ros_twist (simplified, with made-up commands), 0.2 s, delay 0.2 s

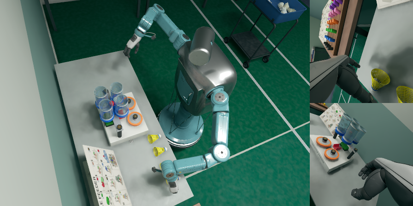R 435 -297 302, 0 -1 -100, 96 28 -1, 42, tips 15 18 125, 21 76 125, 4 75 125. L 469 518 85, -47 -23 -85, -16 -93 33, 72, tips 15 13 123, 16 -105 124, 6 -44 76. Base. Camera 821 619 1330, -31 -43 -85, -91 40 13

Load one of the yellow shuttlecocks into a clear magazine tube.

right_twist: {linear: {x: 0.000, y: 0.000, z: 0.000}, angular: {x: 0.00, y: 0.00, z: 0.00}}
right_gripper: {position: 0.042}
right_thumb: {thumb_x: 0.000, thumb_y: 0.000, thumb_z: 0.000}
right_index: {index_x: 0.000, index_y: 0.000, index_z: 0.000}
right_middle: {middle_x: 0.000, middle_y: 0.000, middle_z: 0.000}
left_twist: {linear: {x: 0.000, y: 0.000, z: 0.000}, angular: {x: 0.00, y: 0.00, z: 0.00}}
left_gripper: {position: 0.059}
left_thumb: {thumb_x: 0.000, thumb_y: -0.047, thumb_z: 0.008}
left_index: {index_x: 0.003, index_y: 0.040, index_z: 0.005}
left_middle: {middle_x: 0.000, middle_y: 0.000, middle_z: 0.000}
cmd_vel: {linear: {x: 0.000, y: 0.000}, angular: {z: 0.00}}
